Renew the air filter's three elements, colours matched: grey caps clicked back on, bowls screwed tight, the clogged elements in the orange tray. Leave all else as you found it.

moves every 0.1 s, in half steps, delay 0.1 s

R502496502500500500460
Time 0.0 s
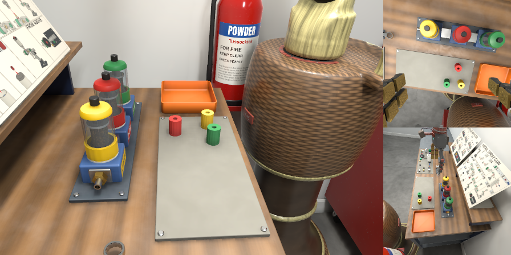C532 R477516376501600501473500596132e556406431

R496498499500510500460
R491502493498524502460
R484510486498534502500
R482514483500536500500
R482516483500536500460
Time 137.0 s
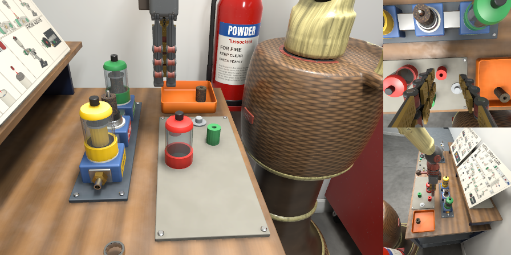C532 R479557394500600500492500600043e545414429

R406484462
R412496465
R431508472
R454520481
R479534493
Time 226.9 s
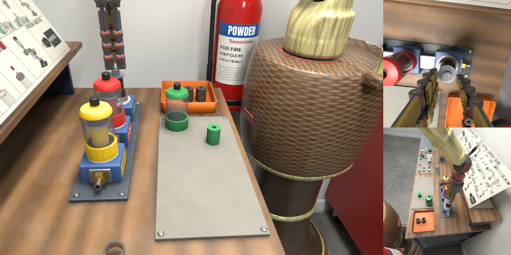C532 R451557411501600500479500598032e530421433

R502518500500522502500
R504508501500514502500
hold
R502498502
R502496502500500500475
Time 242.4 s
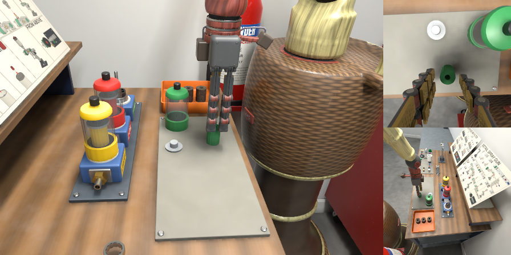C532 R509579383501600500492500600044e549420420

R504528503
R504510503
hold
hold
R500498502500500500473
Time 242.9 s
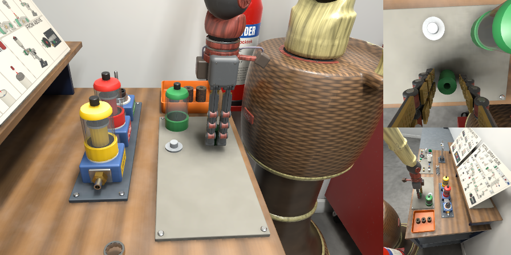C532 R510587383500600500492500600044e545424416

hold
hold
R502496502
hold
hold
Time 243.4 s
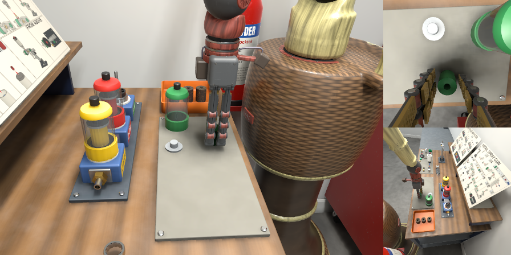C532 R509587383500600500492500600038e545424416

hold
hold
hold
hold
hold
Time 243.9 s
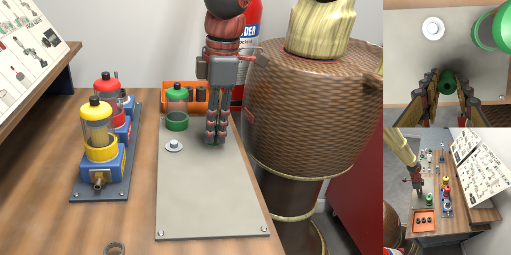C532 R509587383500600500492500600027e545424416

hold
R502482502
R500464502
R497434504
R493414509
R476398515
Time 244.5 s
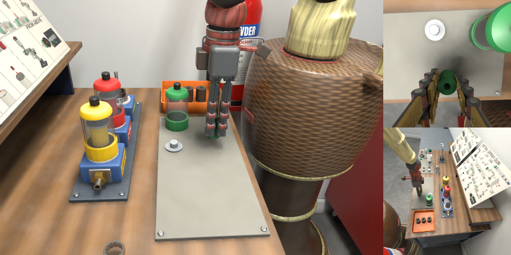C532 R509580383499600500492500600027e549420420

R458398522
R439406530
R424420538
R411436542
R404450547
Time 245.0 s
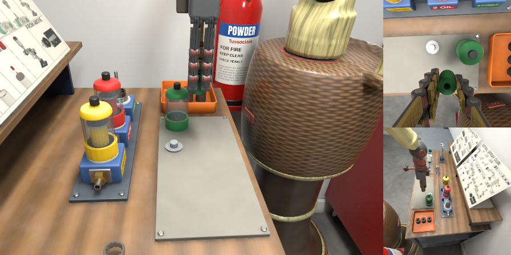C532 R497556389500600499492501600027e557412432

R400464550
R396476552
R396492552
R396504552
R402518549
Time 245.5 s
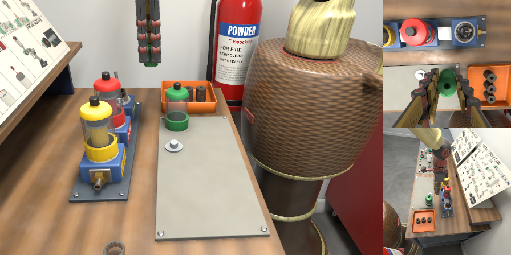C532 R471548401501600499492501600027e546413433

R415524542
R439524532
R463516521
R484508512
hold
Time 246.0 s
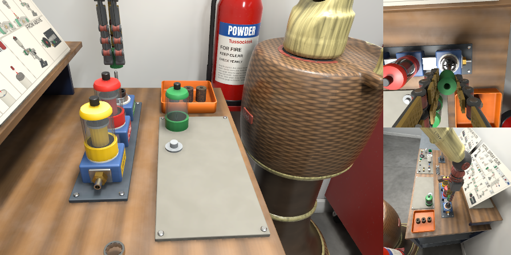C532 R452554410501600499492501600027e531419433

hold
hold
R502502502
R504506503
R504512503
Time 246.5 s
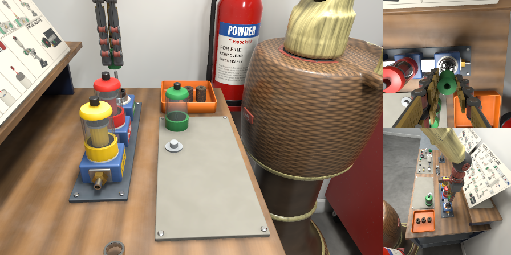C532 R451555410500600500492500600027e531420433

R502514502
R502522502
R502528502
R502536502
R502538502
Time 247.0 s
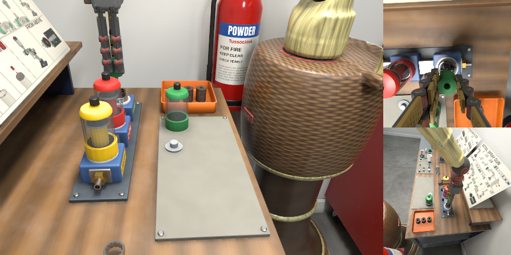C532 R451560410500600500492500600027e528422432

R502536502
R502528502
R502518502
R504512503
hold
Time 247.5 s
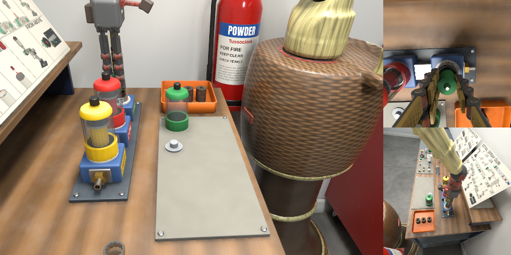C532 R451569410500600500492500600027e523426431

R502500502
hold
hold
R502500502500500500516
hold
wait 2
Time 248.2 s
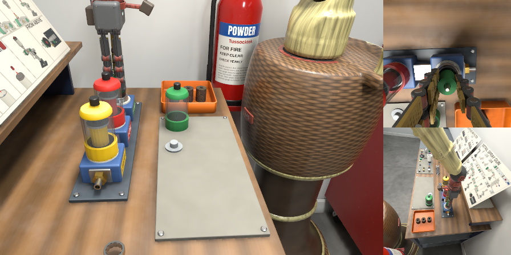C532 R451570410500600500492500600027e523426431

hold
hold
hold
hold
hold
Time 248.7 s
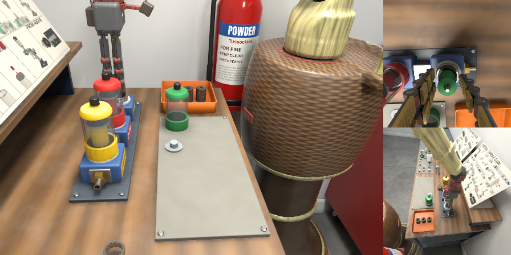C532 R451570410500600500492500600043e523426431

hold
R502482502
R502466502500500500489
R502442502
R504428501
R509424493
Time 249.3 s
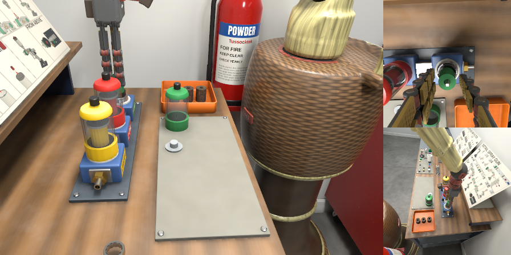C532 R451564410500600500492500600043e526423432

R520436485
R537454467
R555474453
R569496439
R576514432
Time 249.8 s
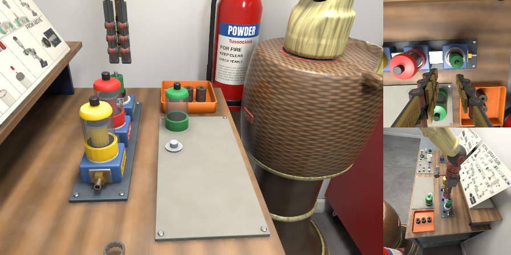C532 R460550402499600500492500600032e539416431

R576534432
R572546435
R567560441
R562566444
R555570453
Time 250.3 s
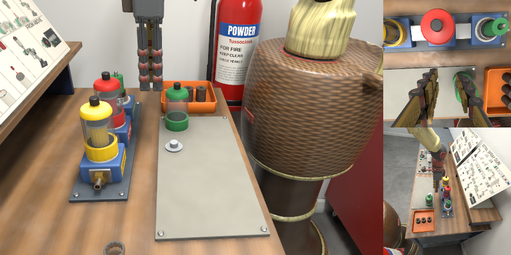C532 R477560386499600501492499600032e542417424

R546566464
R532550476
R520534487
R507514495
hold
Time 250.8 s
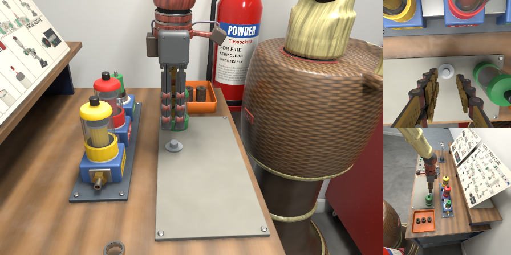C532 R487575377500600501492499600032e539423416

hold
hold
R504510503
R504526503
R504542503
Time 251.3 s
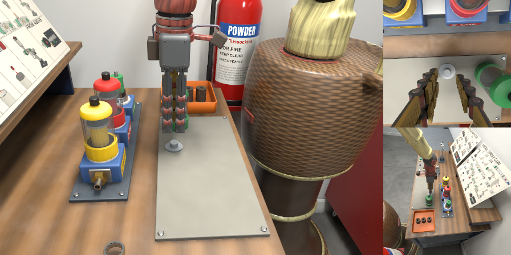C532 R487577377500600500492500600032e538424415

R502550502
R501542504
R501528504
R502508502
hold
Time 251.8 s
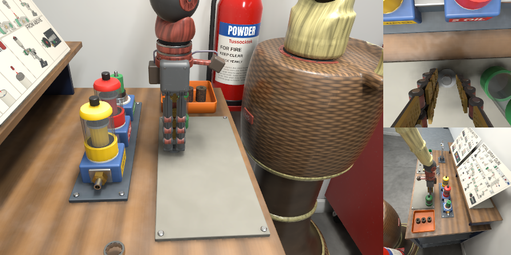C532 R488588377500600500492500600032e533430411

R502496502
R500498502500500500476
hold
hold
hold
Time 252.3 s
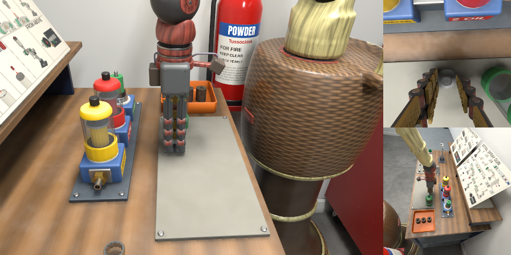C532 R488588377500600500492500600032e532430411

hold
hold
R502496502
hold
hold
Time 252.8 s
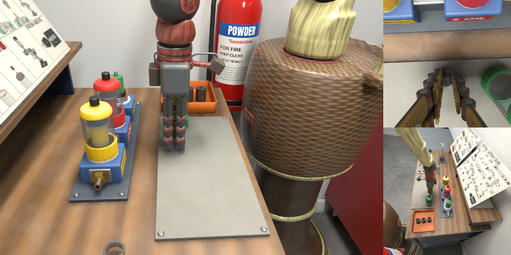C532 R488588377500600500492500600016e532430411

hold
hold
R502484502
R502468502
R497446506
R494428511
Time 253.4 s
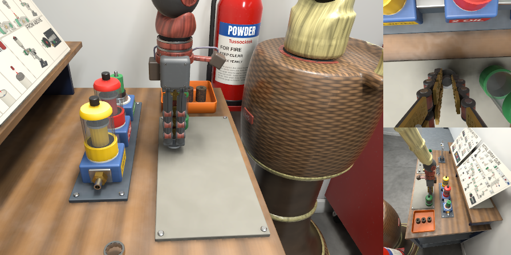C532 R488584377500600500492500600016e534428412

R485412520
R474404527
R463406535
R455412544
R448422551
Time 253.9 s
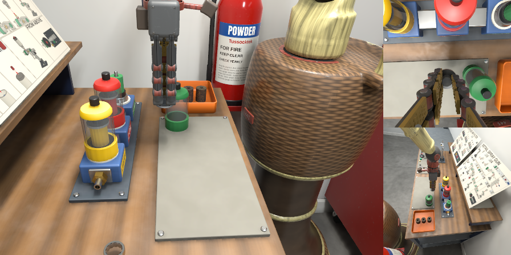C532 R481562383500600500492500600016e543418422

R441430556
R434444563
R432460569
R429482571
R432502569
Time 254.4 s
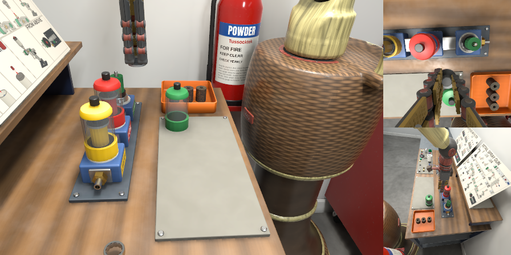C532 R465548398501600499492501600016e542415431

R439524560
R449534549
R467534534
R483524522
R494512511
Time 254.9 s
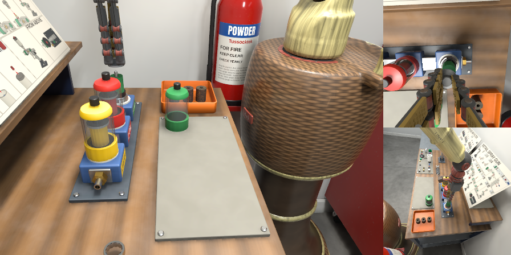C532 R452555410501600500492500600016e531419433

hold
hold
hold
R502502502
R502506502
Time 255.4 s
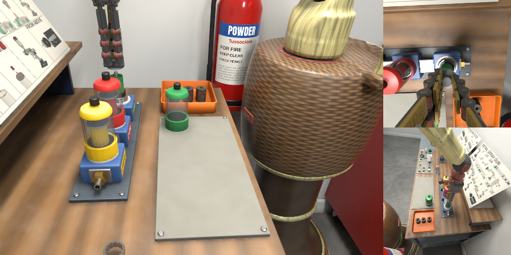C532 R451556411500600500492500600016e530420433

R502512500
R502514500
R502516502
R502514502
R502516502
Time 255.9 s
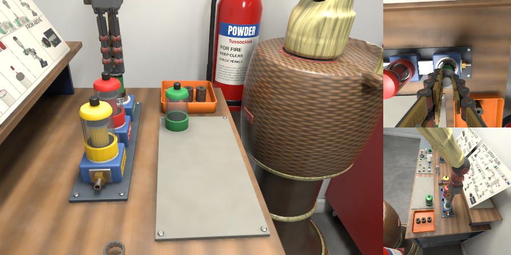C532 R451560411500600500492500600016e528422433

R502512502
R502512502
R502516502
hold
hold
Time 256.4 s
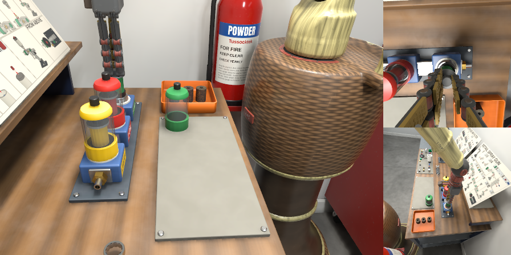C532 R451561411500600500492500600016e527423432

R504504503
R504494503
R504492503
hold
hold
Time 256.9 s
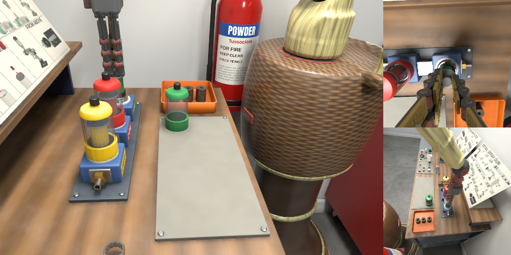C532 R451561411500600500492500600016e527422432

R504492503498500502516
hold
hold
hold
hold
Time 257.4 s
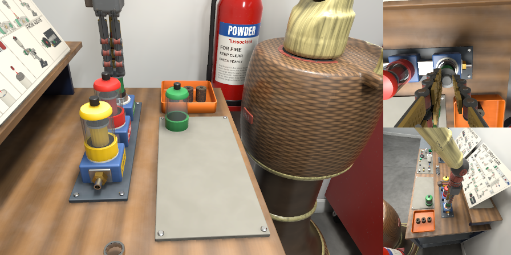C532 R451561411499600500492500600023e528422433

hold
hold
hold
hold
hold
hold
